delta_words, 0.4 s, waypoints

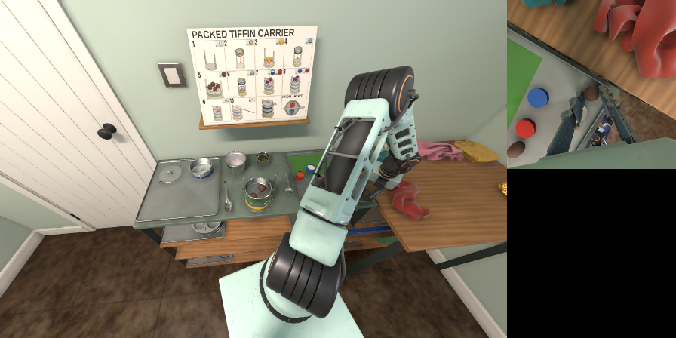R 530 655 447, 13 98 16, 77 0 -63, 35. Base. Head -20 48. Camera 689, 0 74 67, 100 0 0

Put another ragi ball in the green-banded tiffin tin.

R left 4 up 9 ccw 1 close 5
